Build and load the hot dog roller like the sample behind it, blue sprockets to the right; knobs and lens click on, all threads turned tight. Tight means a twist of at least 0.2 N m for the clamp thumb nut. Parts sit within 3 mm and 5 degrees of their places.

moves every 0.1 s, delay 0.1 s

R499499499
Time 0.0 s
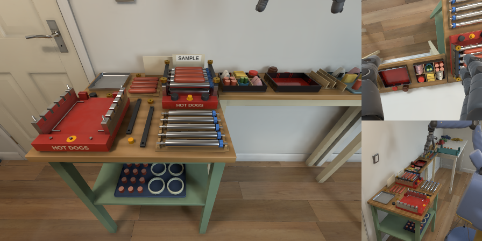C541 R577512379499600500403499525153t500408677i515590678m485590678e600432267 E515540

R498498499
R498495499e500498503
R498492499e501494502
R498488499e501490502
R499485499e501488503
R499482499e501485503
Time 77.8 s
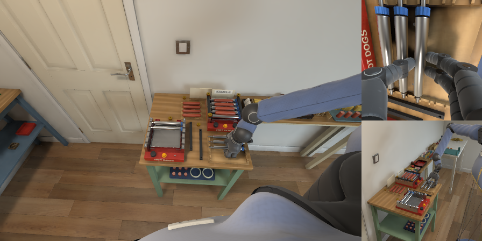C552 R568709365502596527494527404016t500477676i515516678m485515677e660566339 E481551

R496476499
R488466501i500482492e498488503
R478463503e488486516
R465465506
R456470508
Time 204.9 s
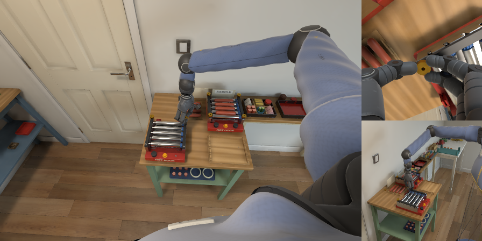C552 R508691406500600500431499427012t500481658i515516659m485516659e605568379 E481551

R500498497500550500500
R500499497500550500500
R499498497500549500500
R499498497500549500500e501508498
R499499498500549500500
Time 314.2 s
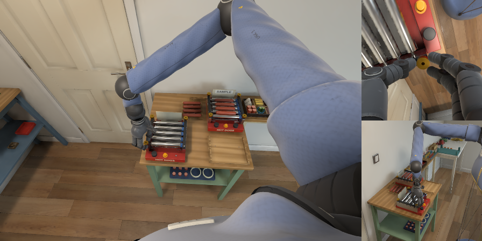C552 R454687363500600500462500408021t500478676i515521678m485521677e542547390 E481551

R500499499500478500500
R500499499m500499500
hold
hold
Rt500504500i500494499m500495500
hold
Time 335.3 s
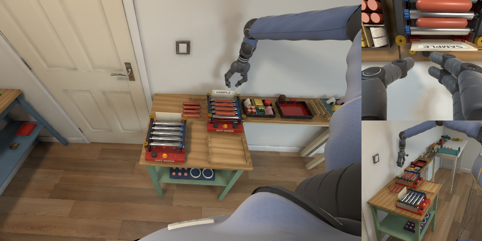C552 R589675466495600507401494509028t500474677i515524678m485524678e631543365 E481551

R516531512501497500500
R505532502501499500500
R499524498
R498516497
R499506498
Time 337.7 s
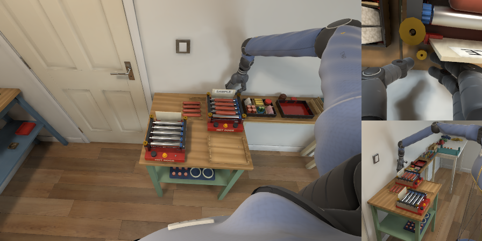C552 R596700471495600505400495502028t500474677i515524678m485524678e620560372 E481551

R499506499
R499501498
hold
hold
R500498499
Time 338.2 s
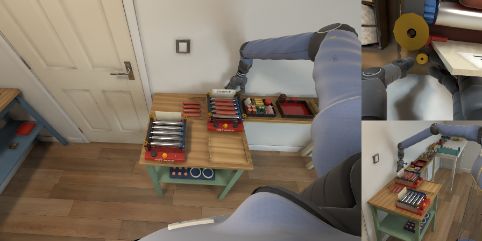C552 R596705472495600504400495500028t500474677i515524678m485524678e618563373 E481551

R500502499
R499506499
R499508498
R499508498
R500507498
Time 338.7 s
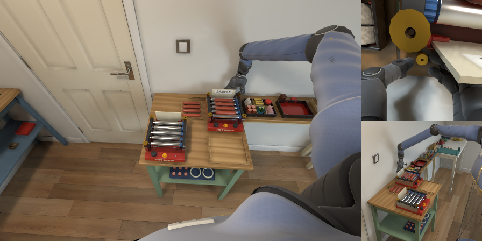C552 R596708472495600504400495500028t500474677i515524678m485524678e617565373 E481551

R500506498
hold
hold
hold
Rt500505500i500495500m500497500
Rm500496500
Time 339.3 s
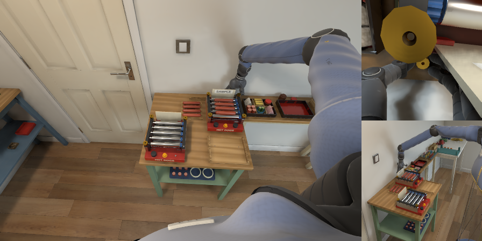C552 R596710472495600504400495500028t500474677i515524678m485524678e616567374 E481551

Rt500505500i500495500
Rt500505500i500494500m500496501
Rt500502500i500498500m500496501
Rt500500499i500500499m500495500
Rt500500499i500500499m500494499
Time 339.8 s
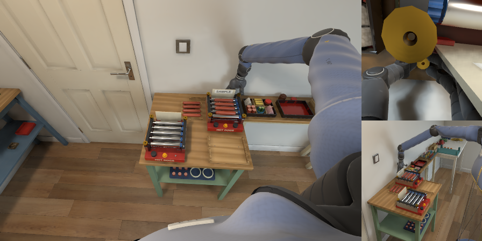C552 R596710472495600504400495500018t500479677i515519679m485519679e616567374 E481551

Rt500504499i500496499m500498499
Rt500509497i500492498m500496498
Rt500514496i500490497m500493497
R499497499i500490497m500491497
R499488499
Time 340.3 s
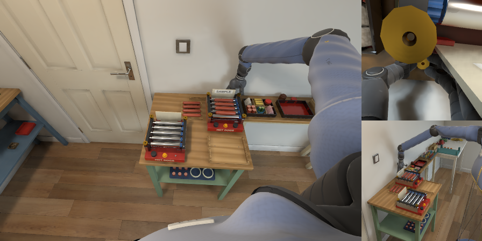C552 R596711472495600504400495500015t500480676i515518678m485517678e616567374 E481551

R499475498i500489496e499489503
R500461498e503480502
R500452498m500493497e506476500
R499447498
R498444498499499500500
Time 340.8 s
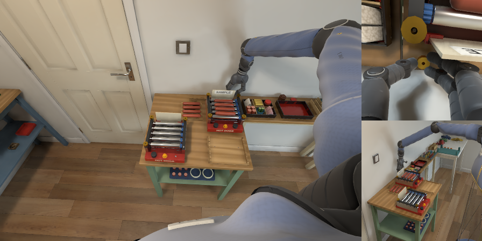C552 R596698471495600504400495501014t500481677i515519678m485516678e620558372 E481551

R494444492499492500500
R488449484499484500500
R480457473499473500500
R473466465499463500500e512485491
R468477459499457500500e507488494
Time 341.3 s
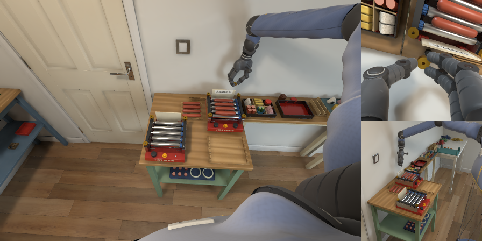C552 R591671465494600503403495478014t500481677i515519678m485516678e629542366 E481551

R465484457499453500500
R465489455499452500500
R464493454498451500500
R464496454498452500500e497498502
R463497455499451500500e496501503
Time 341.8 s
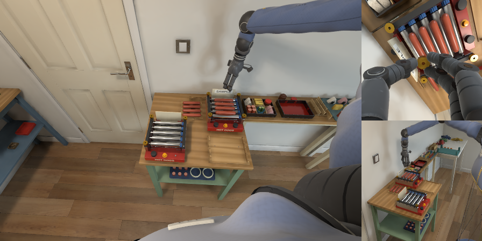C552 R573663444495600498451496413014t500481677i515519678m485516678e635534362 E481551

R464500455499452500500e494498504
R464501454499452500500e489496507
R464502454498452500500e488495508
R464504454498452500500e484493510
R464505455499453500500e482494511
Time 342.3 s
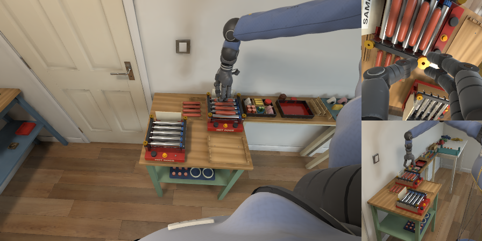C552 R554663420499600494537495407014t500481677i515519678m485516678e632532364 E481551

R464505455499453501500e481494511
R465505455499453501500e478494512
R466506455499453500500e478499513
R465507455499453500500e479512514
R465508455499452500500e476514515
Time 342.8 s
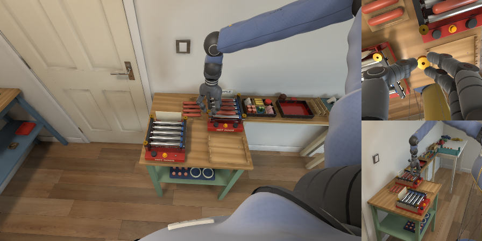C552 R536667397504600496595495468014t500481677i515519678m485516677e621528370 E481551

R465509456499453500500e471507516
R465509455499453500500e464502517
R465509455499454500500e464502516
R466509457499455501500e463504514
R470509461499459501500e466508512
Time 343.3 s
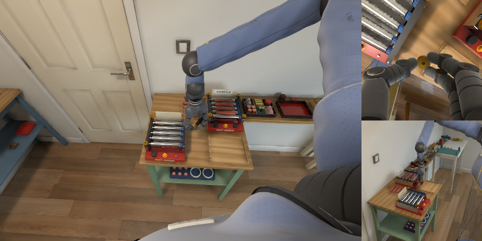C552 R519672376507600500589494545014t500481677i515519678m485516677e603531379 E481551

R475507467499466500500e478522510
R481505475499475500500e488525507
R489504483500483501500t500512495i500488496m500494498e493515503
R494501491500491501500
hold
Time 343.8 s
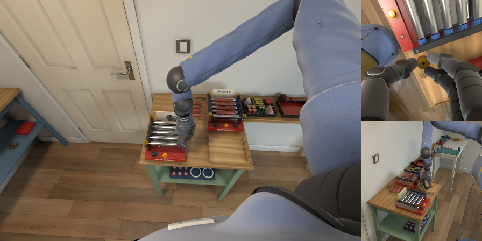C552 R506676359506600503543495590014t500481677i515519678m485516678e589537385 E481551

hold
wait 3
R499499499
hold
hold
R498505498
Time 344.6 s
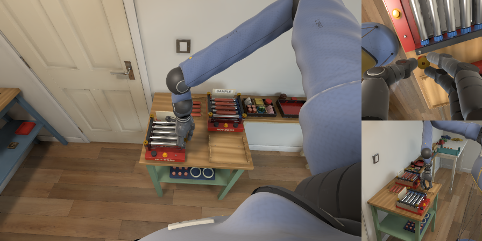C552 R505676359505600503541495591014t500481676i515519678m485516678e589537385 E481551

R496511497500500501500
R495513497500500502500
R495511498
R497508498
R499506498
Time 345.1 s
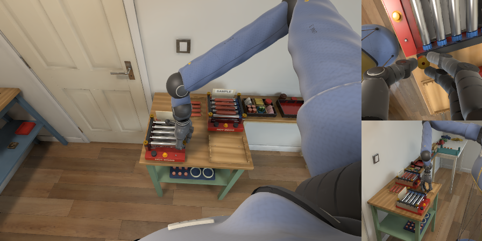C552 R504682358504600503542496591014t500481676i515519678m485516678e588542385 E481551

R499504498
R499504499
R499504499
R500504499
hold
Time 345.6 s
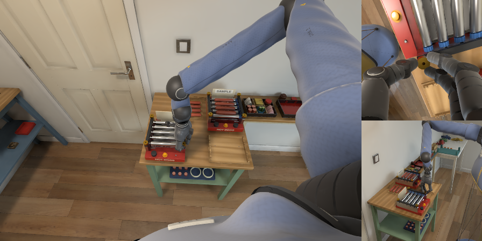C552 R503685358503600503541496591013t500482676i515519678m485516678e588544386 E481551

hold
R499501499500509500500
R499500500500519500500i500487495e503502500
R499500500500532501500
R498501500501542501500
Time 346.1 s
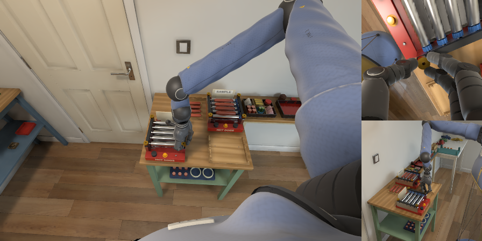C552 R503686358504600502553496585013t500482676i515519678m485516677e588546386 E481551

R498500500501548500500e504509499
R499500500500550500500
R499500500500550500500
R499500500501550500500e508508498
R499500500501551500500
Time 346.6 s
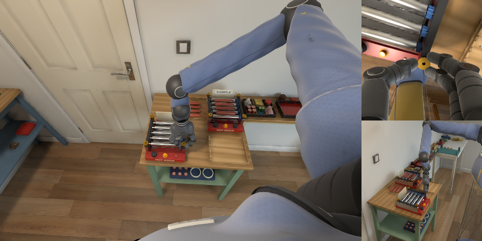C552 R503686359504600499600496507013t500482676i515519678m485516677e591550385 E481551

R499500500500551500500
R500500500500551500500e514510496
R501500500500550500500
R501500499501551500500e514510495
R501500499501551500500
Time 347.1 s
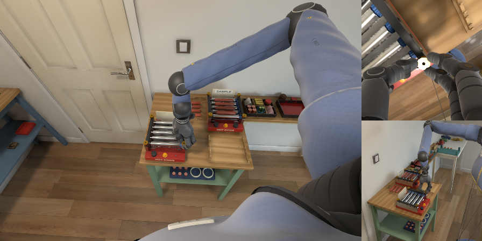C552 R503685360502600496566496425013t500482676i515518678m485516677e595553384 E481551

R501501499501551501500e514508494
R501501498500551501500
R501500498500550500500
R501501498500550500500e511508495
R501501498501549500500
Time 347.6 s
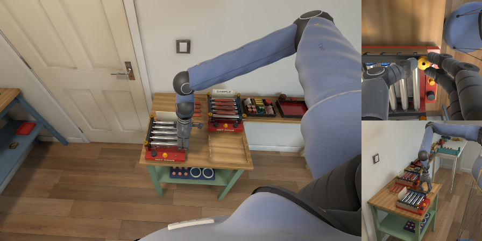C552 R504685361498600496479496402013t500482676i515518678m485516677e602557382 E481551

R501500497501549500500
R500501497501549500500
R500501497501548500500e508509497
R500501497500548501500
R500501497500547501500e505507496
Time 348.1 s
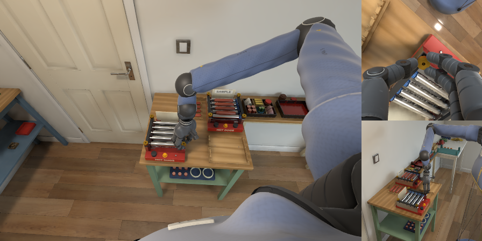C552 R504685360497600499415497448013t500482676i515518678m485516677e605561380 E481551

R500500496500546500500
R499500496501547500500e500504500
R499501496501546500500
R499500497500546500500
R499500497500547500500e497505500
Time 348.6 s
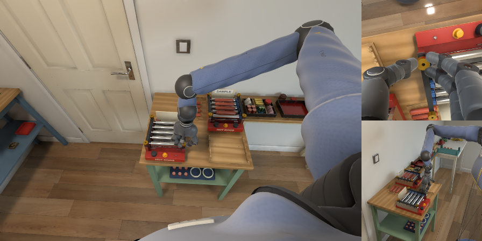C552 R505685359497600503407496538012t500482676i515517677m485516678e605563380 E481551

R498500497501547500500
R498500498501546500500
R498500498500539500500
R499500498500522500500
R499500498
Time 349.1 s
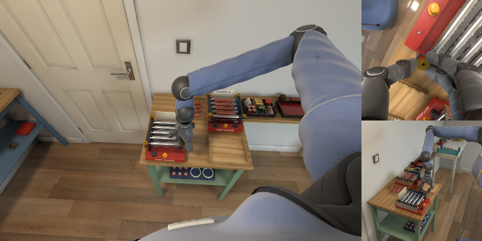C552 R504686359499600504460496592012t500482676i515517677m485516678e603567380 E481551

hold
R499500498500500499500
hold
Ri500490497m500492498
R500500499499501500500t500507498i500494499m500495499e503496499
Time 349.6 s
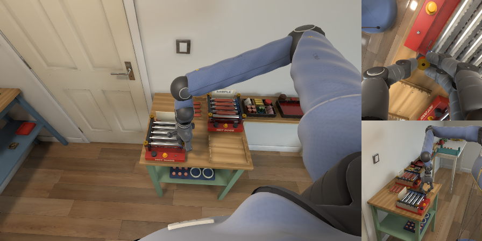C552 R504686359500600504462496593012t500482676i515517677m485516678e602567381 E481551

R500501500497505500500t500501500i500499500m500499500e502487501
R501502502496500500500t500499500i500501500m500501500e500483501
R501501501497479499500t500498500i500502500m500502500e502488501
R501500500499460500500
R500499499500452500500m500501499e503494500
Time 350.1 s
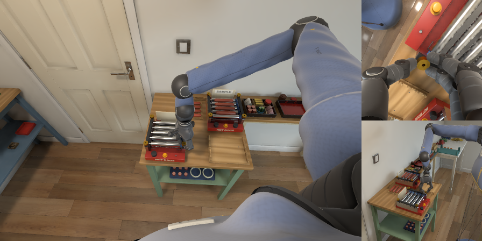C552 R505686359500600500447500585017t500479676i515519678m485518678e601561382 E481551

R500499500500451500500i500500499
R499498500500450499500
R499498500500451499500e499493501
R498499499500451500500
R498499499499451500500e499494500
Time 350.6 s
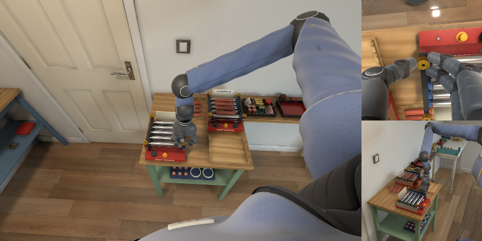C552 R505686360500600500402500520018t500479676i515519677m485519678e600558382 E481551

R499499499499451499500
R499498500500451500500e499493500
R498499500500451500500
R498498499500452500500
R498499498500452500500i500499500
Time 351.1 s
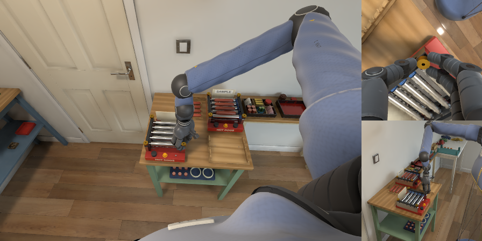C552 R504686360500600500429500429018t500479676i515520677m485519677e598555383 E481551

R499499499500452500500
R499499499500452500500
R498498498500452500500i500498500
R498498498500452499500
R498499498500452499500e496494502
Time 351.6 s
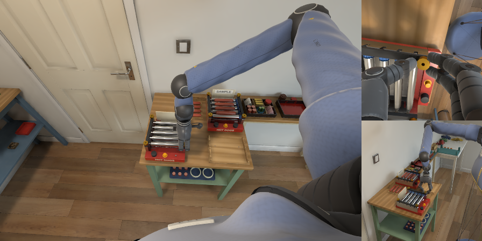C552 R504686360500600500501500400018t500479676i515520677m485519677e597553383 E481551

R498499498500451500500
R499499498499451500500e500494501
R500499497499451500500
R499498498500451500500e498494501
R499499498500451500500i500501500
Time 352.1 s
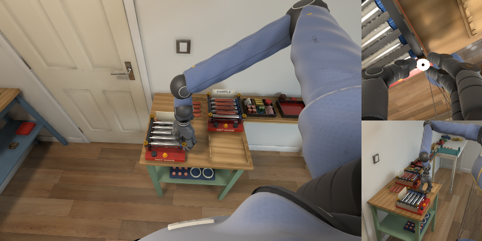C552 R503686359500600500584500446017t500479676i515519677m485519677e595550384 E481551

R499499498500451500500e497492501
R500499498500451500500m500499500
R500498498500451500500
R500499497499452500500i500499500m500498500e500494499
R500498498500452500500
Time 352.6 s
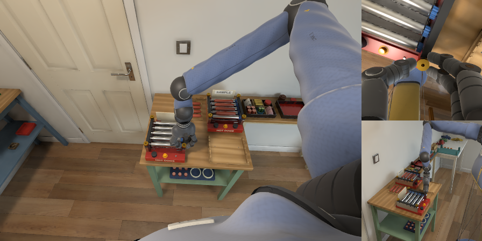C552 R504688359500600500595500532018t500479676i515520677m485519678e592548385 E481551

R501498498500451500500
R500497499500451500500e498492500
R500499499499453499500t500502499
R500499499500461499500m500501500
R500500498500470500500
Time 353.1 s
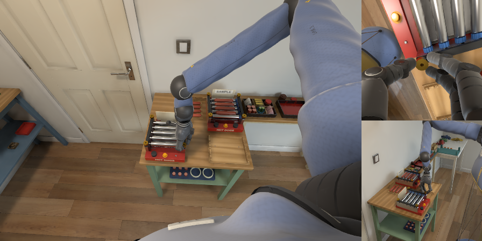C552 R504686359500600500542500591018t500478676i515519677m485518678e590542385 E481551

R501499499500474500500t500503499e503497499
R501499499500475500500e492483501
R500499499500480500500e481469502
R499498500500489500500
Rt500504499
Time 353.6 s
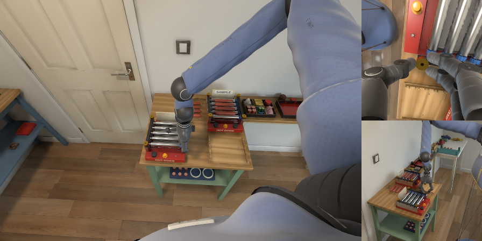C552 R504687359500600500493500600019t500478676i515519677m485519678e584535386 E481551

hold
hold
R497500497500498500500t500499500i500497501m500496500e472468501
R498499498500496500500e446442499
R499496500500497499500i500501500m500496500e458453497
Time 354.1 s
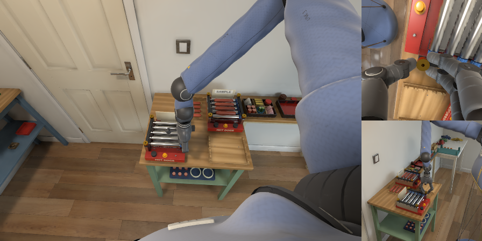C552 R503687358500600500489500599017t500479676i515518678m485518678e578528386 E481551

R500496499500501499500t500504499i500499499m500499499e485482497
R501498499500518500500t500508497i500497498m500498498
R502498499500537501500t500506498i500497499m500497498
R501499499501546501500t500505498i500497499m500495498e531528502
R499499499501547500500t500506498i500496499e548551502
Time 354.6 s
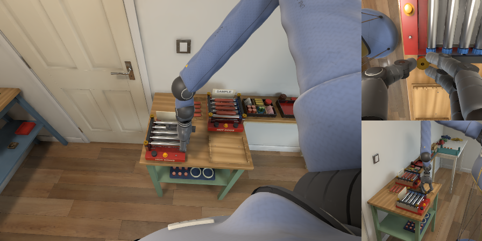C552 R504686359500600500522500598015t500479676i515517677m485517677e570518385 E481551

R499499499500547500500t500508497i500495498m500495498e548553500
R499499500500548500500t500509497i500494498m500494498
R498499499501549500500t500511496i500493497m500494498
R498498499501549499500
R498498500501549500500t500511496
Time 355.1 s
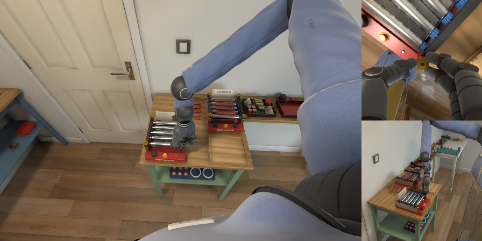C552 R504687358500600500590500544014t500480676i515516677m485516677e586536386 E481551

R498499500501549500500m500494498e508509499
R499499500501549500500m500493498
R499498500500549500500i500493498e507509498
R499498500500550500500
R499499501501549500500e507508499
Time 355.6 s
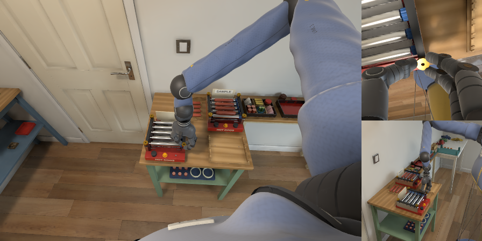C552 R504686359500600500594500465013t500481675i515516677m485516677e589541385 E481551

R499499501501550500500
R499499501501549500500e507507498
R499499500501549500500t500509497i500491497
R499499501501549500500
R499499501501549500500e508507498
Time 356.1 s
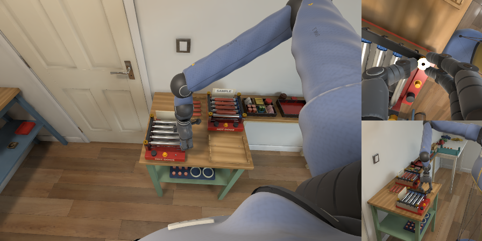C552 R504685360500600500530500405013t500481675i515517677m485517677e592544385 E481551

R499499501501550500500
R499499501501550500500
R500500500501549500500i500489495m500491497
R499500500501550501500e508506498
R499499501501550501500
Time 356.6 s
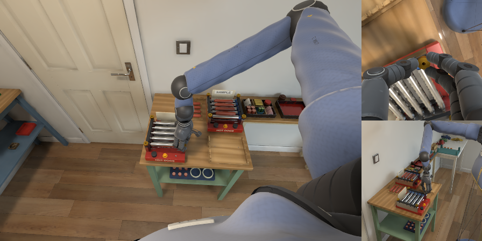C552 R504687360500600500437500422013t500482675i515518678m485517678e595551384 E481551

R499499501501550500500
R499499501500549500500
R499499501501550500500e507505499
R499499501501550500500
R499499501501549500500e505505498
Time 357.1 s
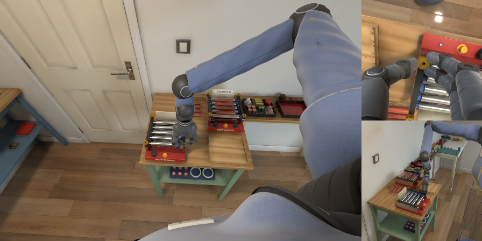C552 R505686360500600500400500494013t500482676i515518677m485516678e598553383 E481551

R500499502501549500500
R500499501501549500500e507505498
R500499501501549500500m500495498
R500499501501550500500
R500499501501542500500e507505498
